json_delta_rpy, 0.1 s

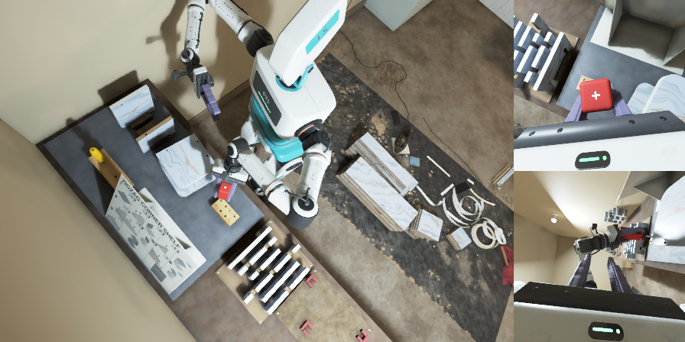R 339 -23 365, 2 100 0, -1 0 -100, 40. L 415 233 187, 30 32 -90, 73 -68 0, 42. Base. Camera 603 461 1317, -30 -22 -93, -88 44 18

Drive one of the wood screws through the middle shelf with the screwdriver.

{"left": {"position": {"x": -0.2, "y": -0.7, "z": 8.0}, "grip": 0.25}}
